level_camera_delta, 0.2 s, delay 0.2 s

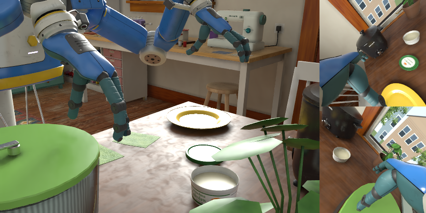R -100 184 474, 0 100 0, 78 0 -62, 96, tips 15 -12 123, 21 106 124, 4 106 125. L 149 158 858, 0 100 0, -78 0 62, 96, tips 15 36 107, 21 -129 107, 4 -130 108. Camera 368, 0 32 95, 100 -1 0

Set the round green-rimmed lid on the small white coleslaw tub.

R500500500500500500500 L491535462500505499500t500486511i500516512m500515512
